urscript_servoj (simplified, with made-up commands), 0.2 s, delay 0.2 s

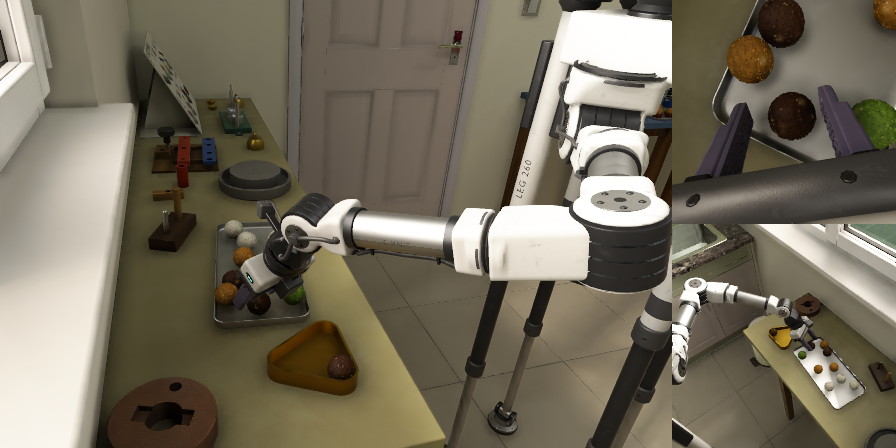R joints -33 90 103 104 84 45 17, 717 -278 844, 6 -55 -83, -99 -11 0, 55. Torso joints 640. Camera 1079 306 1352, -59 -65 -48, -76 65 6
servoj([-0.5721, 1.5688, 1.8014, 1.8195, 1.4656, 0.7820, 0.2917])
rq_move(128)
set_torso([0.640])

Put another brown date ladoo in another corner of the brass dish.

servoj([-0.3921, 1.7009, 1.8413, 1.7270, 1.4247, 1.0054, 0.1813])
